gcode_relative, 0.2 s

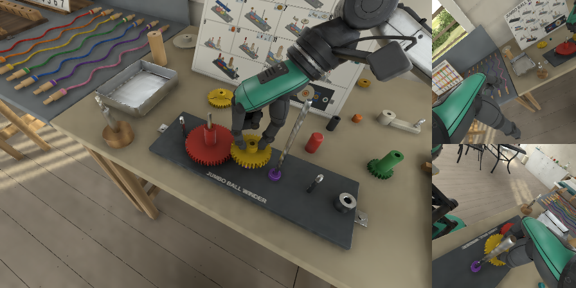R 436 -63 78, -18 1 -98, -2 100 1, 7, tips 16 32 125, 15 63 126, 7 44 67, -10 41 60, -21 40 54. L 422 448 305, -4 -9 -100, -90 44 -1, 96, tips 15 12 123, 21 -106 124, 4 -106 125, -13 -107 122, -28 -104 102. Base. Head 0 34. Camera 219 0 355, 61 0 -79, 0 -100 0

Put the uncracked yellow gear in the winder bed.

T1 G91 G1 X-0.3 Y0.2 Z-1.7 A0.0 B0.0 C0.0 S0.0
